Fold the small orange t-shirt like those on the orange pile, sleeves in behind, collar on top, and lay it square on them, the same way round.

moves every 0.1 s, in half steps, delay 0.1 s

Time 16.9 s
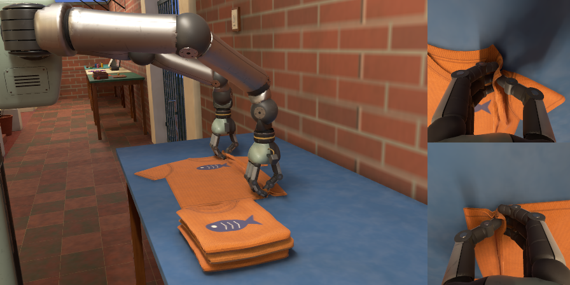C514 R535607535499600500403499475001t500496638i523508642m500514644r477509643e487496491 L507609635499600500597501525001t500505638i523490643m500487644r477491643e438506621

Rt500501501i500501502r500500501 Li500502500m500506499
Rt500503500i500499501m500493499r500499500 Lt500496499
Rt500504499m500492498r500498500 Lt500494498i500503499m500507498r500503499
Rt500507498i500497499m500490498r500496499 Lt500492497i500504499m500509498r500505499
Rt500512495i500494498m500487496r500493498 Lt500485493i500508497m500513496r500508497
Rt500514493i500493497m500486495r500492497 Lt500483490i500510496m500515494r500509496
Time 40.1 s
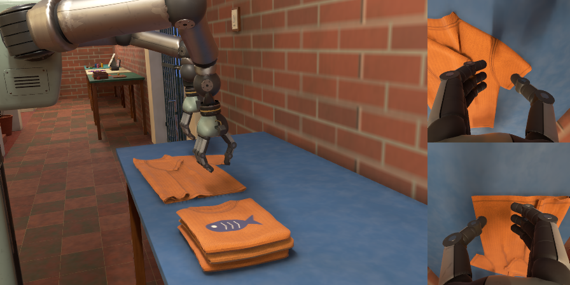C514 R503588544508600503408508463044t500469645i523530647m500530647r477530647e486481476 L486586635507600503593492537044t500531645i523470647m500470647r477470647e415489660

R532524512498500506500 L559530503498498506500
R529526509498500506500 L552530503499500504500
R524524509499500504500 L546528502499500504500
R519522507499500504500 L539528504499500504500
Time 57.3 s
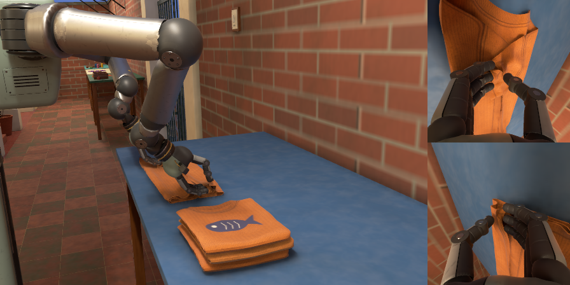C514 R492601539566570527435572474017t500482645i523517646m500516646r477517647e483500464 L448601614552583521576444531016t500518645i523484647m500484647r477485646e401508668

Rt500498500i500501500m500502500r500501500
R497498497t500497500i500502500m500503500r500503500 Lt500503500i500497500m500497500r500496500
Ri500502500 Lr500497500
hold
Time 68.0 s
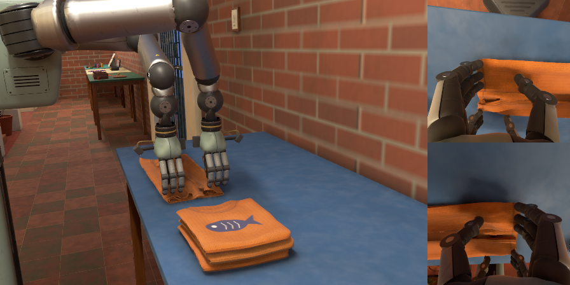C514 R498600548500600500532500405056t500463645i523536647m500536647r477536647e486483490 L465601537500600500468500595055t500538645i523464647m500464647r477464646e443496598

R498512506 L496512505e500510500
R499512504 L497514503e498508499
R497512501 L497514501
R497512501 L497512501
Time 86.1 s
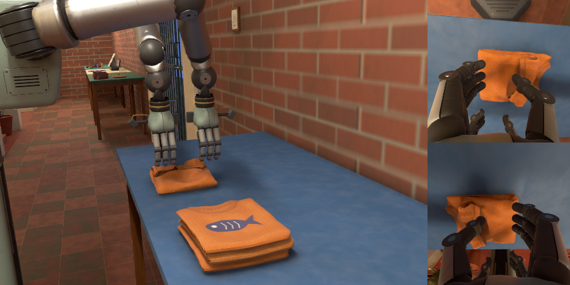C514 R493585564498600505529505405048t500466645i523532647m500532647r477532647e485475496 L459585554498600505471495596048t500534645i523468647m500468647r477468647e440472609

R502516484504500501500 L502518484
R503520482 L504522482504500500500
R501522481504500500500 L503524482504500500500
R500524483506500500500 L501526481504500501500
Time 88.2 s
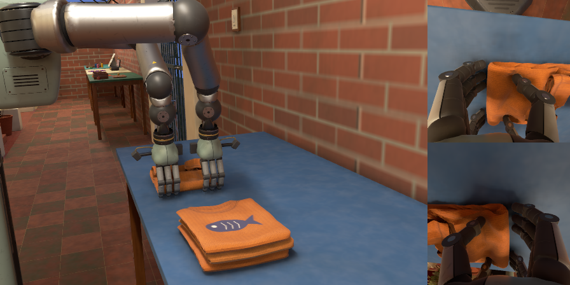C514 R495606557496599512529513405048t500466645i523531646m500532646r477532646e487489488 L461606546496599512471487595048t500534645i523469646m500469646r477469646e443494595

R497502501t500502500i500499500m500498500r500498500 Lt500499499i500499500m500499500
R497502503t500504499 L497504503t500495499i500502500m500502500r500502500
Rt500510498i500495499m500495499r500495499 L496504505t500489498i500505499m500505499r500505499
R496502505t500519495i500490498m500491498r500491498 L495504507t500480495i500510498m500510498r500510498
R496502505t500520494i500489498m500490498r500490498 L495502507t500471489i500516496m500516496r500516496
Rt500528489i500484496m500485496r500485496 L495500507t500472488i500516496m500516496r500516496
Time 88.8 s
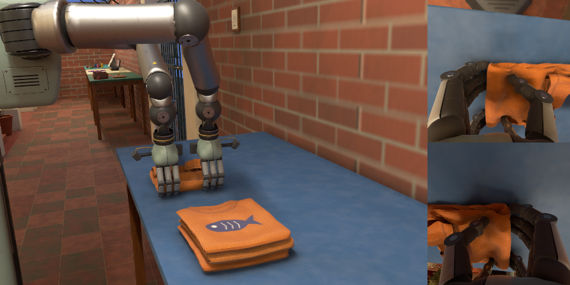C514 R494606557496599513529513405036t500473643i523527645m500527646r477527646e487490489 L460607547496599512471487595035t500526643i523473645m500473645r477473645e443494595

R495500502t500521492i500487497m500487497r500487497 Lt500481493i500512498m500512498r500512498
Rt500512497i500491499m500490499r500491499 L496500505t500494500i500506500m500507500r500506500
R496500505t500502502i500497501m500494501r500496501 Lt500498502i500502501m500506500
R496500505t500498503i500500502m500496501r500499502 L496500505t500503503i500499501m500503500r500501501
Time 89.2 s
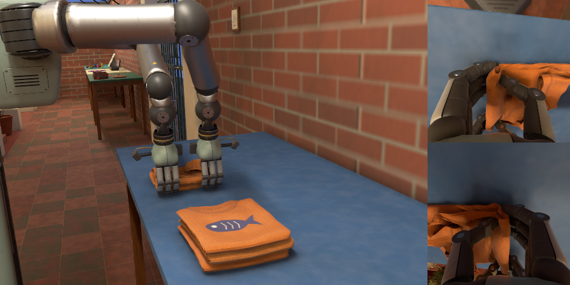C514 R494606558496599512529513405008t500492639i523514643m500518644r477514643e487490489 L460607547496599512471487595008t500508638i523487643m500482645r477485644e443494596

R496500505t500498502m500497500r500500501 L496500505t500509505i500496502m500500501r500497502
R496500505t500495503i500501501m500499500r500501501 L495500507t500513505i500494502m500498501r500496502
R498502506t500493503i500502501r500502501 Lt500509504i500497502m500500501r500499501
R496502505t500491504i500503501m500501501r500503501 L497500507t500503502m500499500
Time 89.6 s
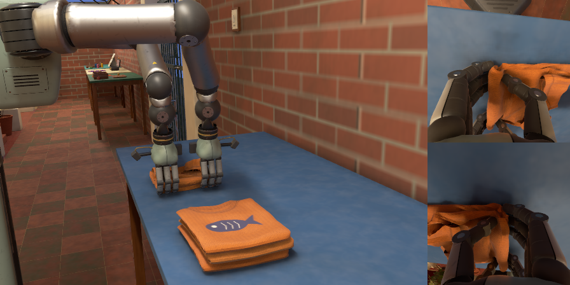C514 R494606559496599513529513405011t500489641i523516645m500518646r477516645e487490490 L460607548496599512471487595017t500516643i523482646m500481646r477481646e443494596

R496500505t500494503i500500501m500499501r500500501 Lt500495499i500503499m500503499r500503499
R496500505t500497502m500499500 L495502507t500487496i500508498m500507498r500507498
R496502505t500507498i500495498m500495498r500495498 Lt500479490i500512496m500512496r500512496
R496502505t500517493i500489496m500490496r500489496 L496500505t500475487i500514495m500515495r500515495
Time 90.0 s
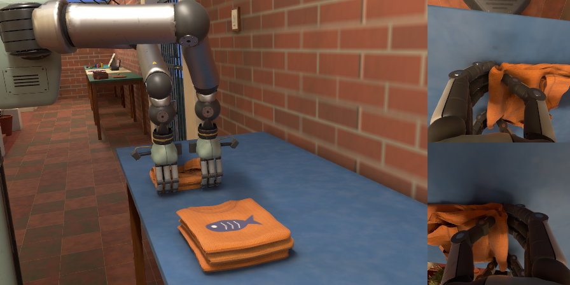C514 R494606559496599513529513405015t500485643i523517647m500518647r477517647e487490490 L460607549496599513471487595011t500512642i523486645m500483645r477485645e443494597

R496502505t500524487i500485494m500485494r500485494 L497500503t500477487i500513495m500515495r500514495
R497502503t500524487i500486495m500485495r500486495 L497500503t500479488
Rt500523487m500484495r500488496 L497500503m500517494r500512495
R497502503i500491496m500483494 L496500505t500479488i500507498
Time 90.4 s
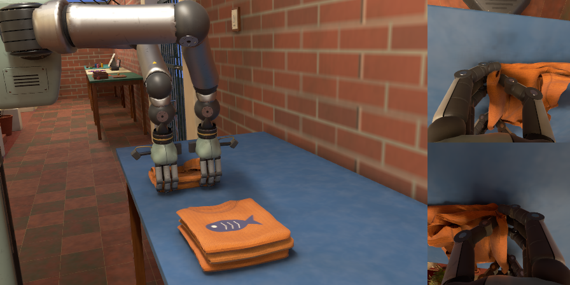C514 R493606560496599513529513405007t500492641i523507643m500516646r477509644e487490491 L459607550496599512471487595005t500506640i523495642m500483646r477489644e443494598

Rt500522487i500492497r500489496
R499502504m500481493 L496502505r500513495
R499502504r500489495 Lm500519493
Rt500522487 Lt500479487
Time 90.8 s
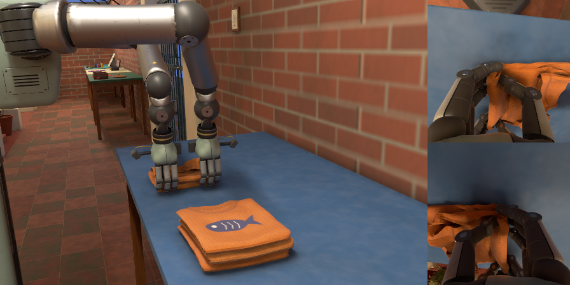C514 R493606561496599513529513405006t500493641i523504642m500517646r477509644e487490491 L459607550496599512471487595005t500506641i523498642m500483646r477489644e443493599

Ri500494497 L497500503i500504498
Rr500489495
Lm500520493
Rr500488495 Li500504498r500514495
hold
hold
Lt500479487i500504498
hold
hold
Lr500514494
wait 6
R499494502 L497494503
R499486502 L497484503
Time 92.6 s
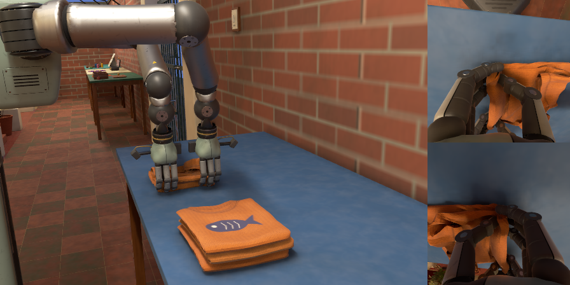C514 R493606561496599512529513405006t500493641i523503642m500517646r477508644e487490492 L459607550496599512471487595005t500505641i523499641m500483646r477490645e443493599

R499478504498500499500i500494498 L497476503498500499500
R497470503t500522486m500480493 L497470501t500479487
R497464503498500499500 L495466502498500499500
R499458504 L494462504498498499500
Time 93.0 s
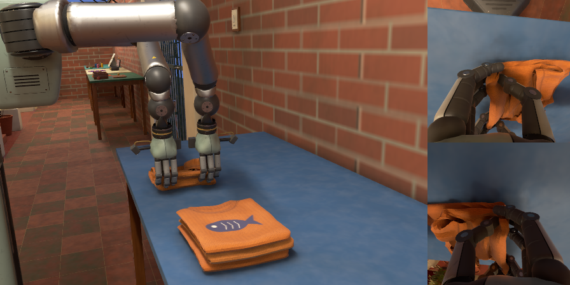C514 R493603561496599512529512405006t500494641i523499641m500517646r477507644e487487492 L459603551496599512471488595005t500505641i523500641m500482647r477490645e443490601

R498456506498500499500t500522486m500479492r500489495 L496456505498498499500t500479487
R497452507496500499500 L495452507498500499500
R496450509496500499500 L495448507498500499500e496466518
R496446509496500499500m500478492 L493446508496500499500m500521492e493462523
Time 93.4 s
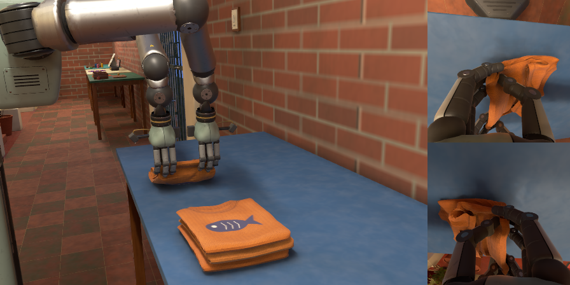C514 R493593562497599510529510405006t500495641i523497640m500518647r477507644e486482491 L459593552497599510471490595005t500505641i523500641m500482647r477490645e442485605

R493444512i500499500 L491446512496500499500i500504499e491454524
R494442517496500499500r500488495 L492442516496500499500e487440523
R492442521494500498500 L490442520496500500500e484442526
R491440524494500498500 L490440522496500500500m500522492
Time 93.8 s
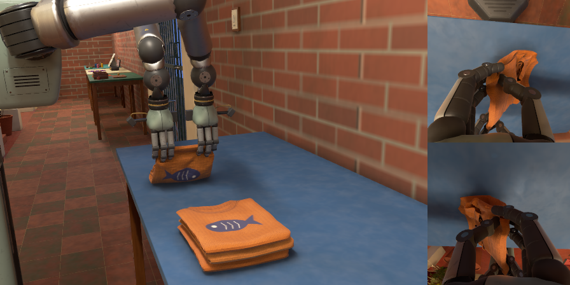C514 R492582564497600508530509405006t500495641i523497640m500518647r477507644e485474493 L458583554498600508471492595005t500505641i523500641m500482647r477490645e440474610

R493438525e487462529 L490440522496500499500i500503498
R493438523496500499500 L492438522496500499500
R494438517496502499500 L492438522496500499500
R494438515496502500500 L490438520
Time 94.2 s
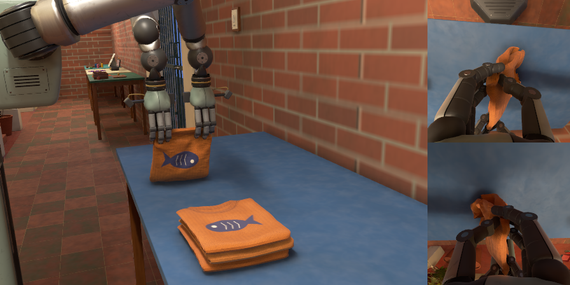C514 R491569569499600505530505405006t500495641i523497640m500518647r477507644e482466498 L457570558499600505471495596005t500505641i523501641m500482647r477490645e436464618

R495438513496504500500 L492438516498504499500e474454524
R496442511498504499500 L492442514497506501500e469440514
R496444511498506499500 L491444514497506501500e469446514
R495446509498506499500 L491446514498504499500e472462517
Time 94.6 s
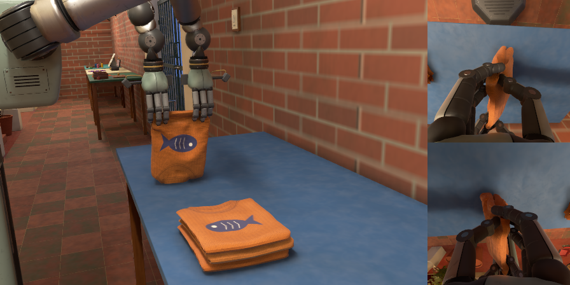C514 R490555572499600502527502404006t500495641i523497640m500518647r477507644e480458501 L456556563499600502473498596005t500505641i523501641m500482647r477490645e430454624

R495450507498506499500e481464510 L492450514498504499500
R497452507e477458511 L493450512500504500500
R498456506498504499500e479466509 L494456511500504500500t500479487
R497460503498504499500 L495460509500504500500
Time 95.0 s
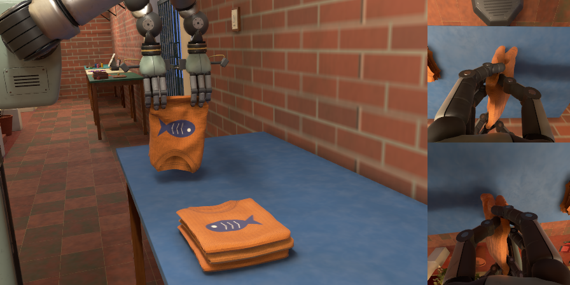C514 R489544574499600501524501403006t500495641i523497640m500518647r477508644e475450503 L455545566500600501477499597005t500505641i523501641m500482647r477490645e424446628

R499464504500504500500 L495464509500504500500
R499468504500504500500 L495470507r500515493
R497476501 L494474504498502499500
R500480500500502500500e489484507 L494480504
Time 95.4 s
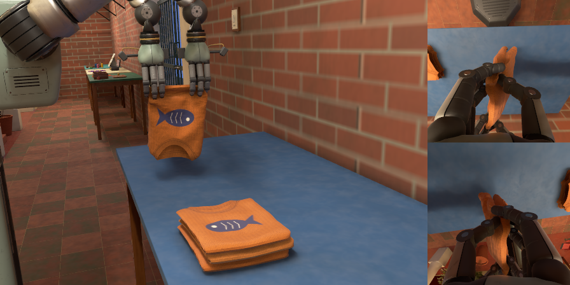C514 R489537575500600500521500402006t500495641i523497640m500518647r477508644e473446503 L454538568500600501479499598005t500504641i523501641m500482647r477490646e420443630

R500488500e491486507 L495488502
Lt500479486
hold
hold
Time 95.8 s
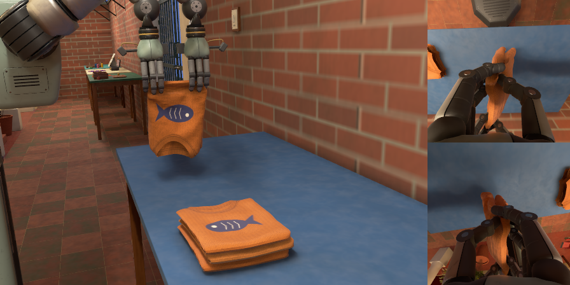C514 R488533576500600500520500402006t500495641i523497640m500518647r477508644e471443504 L454534568500600500480501598005t500504641i523501641m500482647r477490646e419441631

hold
hold
hold
hold
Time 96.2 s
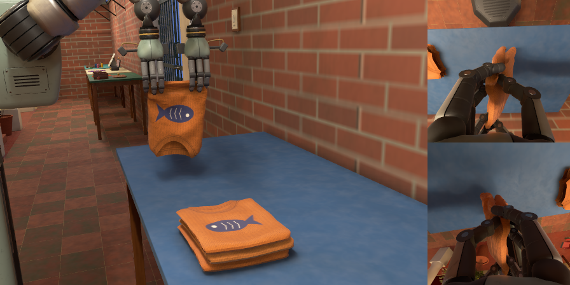C514 R489533575499600500520500402006t500495641i523497640m500518647r477508644e471443504 L454534568500600500480500598005t500504641i523501641m500482647r477490646e419441631

hold
hold
hold
hold
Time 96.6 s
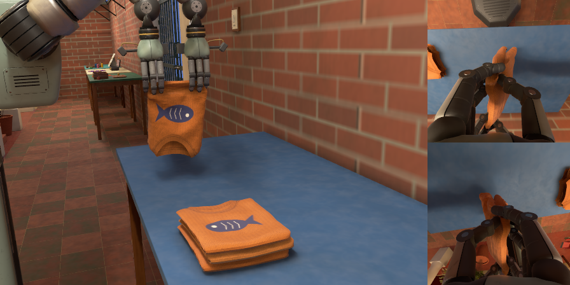C514 R489533575500600500520500402006t500495641i523497640m500518647r477508644e471443504 L454534568500600500480500598005t500504641i523501641m500482647r477490646e419441631

hold
hold
hold
hold
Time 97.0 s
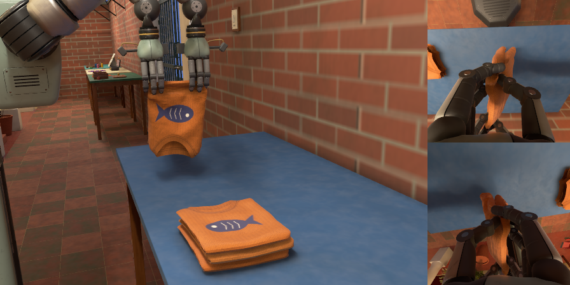C514 R489533575500600500520500402006t500495641i523497640m500518647r477508644e471443504 L454534568500600500480500598005t500504641i523501641m500482647r477490646e419441631

hold
hold
R499500497500506500500 L496498505500506500500
R498500495500510500500 L494498511500510500500
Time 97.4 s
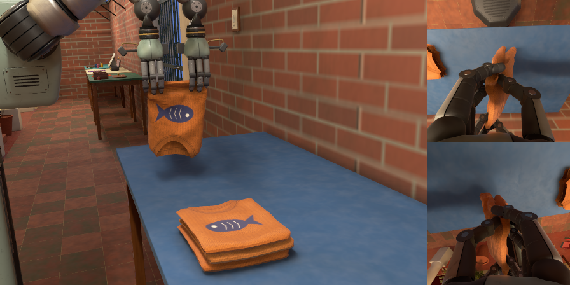C514 R489533575499600500520500402006t500495641i523497640m500518647r477508644e471443504 L454534568500600500480500598005t500504641i523501641m500482647r477490646e419441631

R498498495501514498500 L492498514502514501500
R498498493501518498500 L492498516502518501500
R496498492500522500500e499498497 L491498518500522500500
R495500492500524500500e494490500 L490498522500524500500
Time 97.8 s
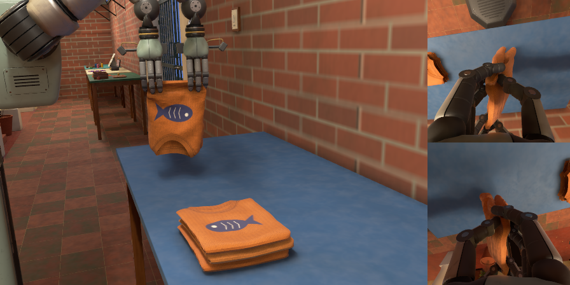C514 R488533575500600500510500401006t500495641i523497640m500518647r477508645e471444503 L453534571500600500490500600004t500504641i523502641m500482647r477490645e417441633

R493498491500528500500e497494497 L490498526500526500500
R492498488500530500500 L491498529500528500500
R490500488500532500500t500521487 L493498529500532500500
R490500488500534500500 L493498529500534500500
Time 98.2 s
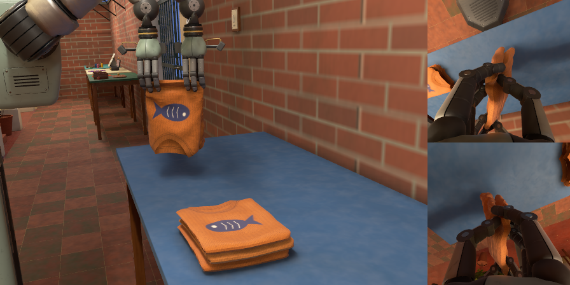C514 R487533573500600500491500400005t500496641i523497640m500519647r477508645e471442501 L452534576500600500509500600004t500504641i523502640m500482647r477490645e414440637

R487498489500536500500i500499500e498498493 L494498532500536500500e478492518
R485498488500538500500m500476491r500487494e494488493 L496498535502538501500
R482498487500540500500e496494492 L496496535502538501500
R482498487500540500500 L497496535500538500500
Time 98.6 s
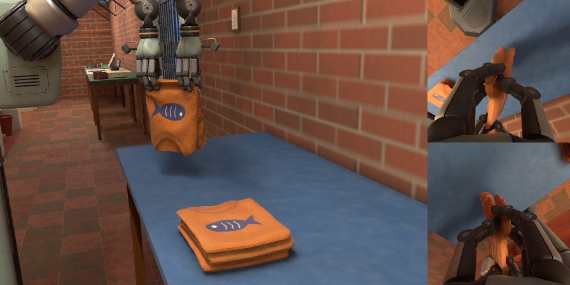C514 R484532571500600500462500407005t500496641i523496640m500519648r477508645e471441499 L451533584500600500538500592004t500504640i523502640m500482647r477490645e409439641

R481498489500540500500 L500498534500540500500
R480498490500540500500 L503498533502540501500
R478498490498540499500e500496496 L503496533502538501500
R476498491498538499500r500486494e492486499 L503496531500536500500t500480487
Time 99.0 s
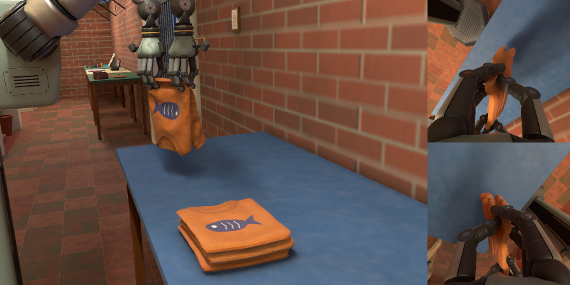C514 R479532569500600500437500422005t500497640i523496640m500519648r477508645e471442496 L452533591500600500563500578004t500503640i523502640m500482647r477490645e405438645

R473498492500536500500t500520487e494490498 L504498529500536500500
R473500492500536500500 L505498527500534500500
R477498493500534500500i500499500 L508498524501534498500
R479500494500532500500t500520487 L507498522503532499500
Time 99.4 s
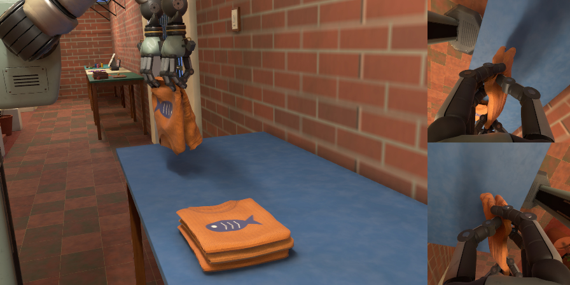C514 R474531569500600500419500441005t500497640i523496640m500519648r477507645e470439495 L453532597500600499581501559004t500503640i523502640m500481647r477490645e402438647

R479500494500530500500 L507498520502528501500m500523491
R481500495500526500500t500520487m500475490 L506496517500524500500
R482500496500522500500e497498503 L504496517501522498500
R484500496498520499500m500474490e492492504 L503498514503520499500
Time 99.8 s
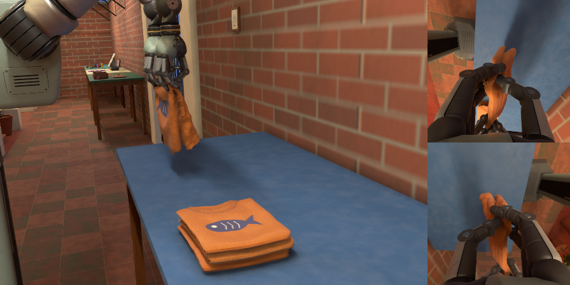C514 R470531569500600501409500459004t500498640i523495640m500519648r477508645e471440495 L455532600500600499591501541004t500503640i523503640m500481647r477490645e401437648

R486498497498518499500e492492504 L502498511502516501500
R489500496500514500500e495492502 L503498510500512500500
Rt500520487e497494501
hold
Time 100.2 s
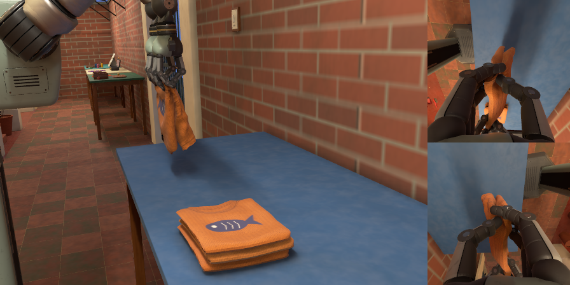C514 R467531569500600501405500469004t500498640i523495640m500519648r477508645e469438496 L456532602500600499595500531003t500503640i523503640m500481647r477490645e401437648

hold
hold
hold
hold
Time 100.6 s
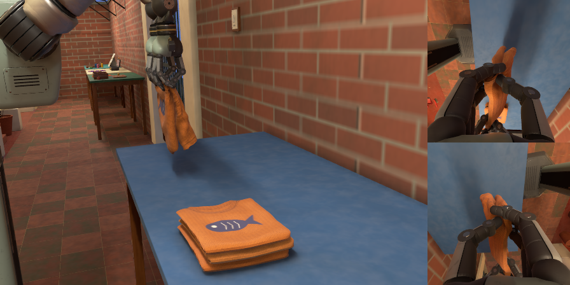C514 R467531569500600501405500469004t500498640i523495640m500519648r477508645e469438496 L457532602500600499595500531003t500503640i523503640m500481647r477490645e401437648

hold
hold
hold
hold
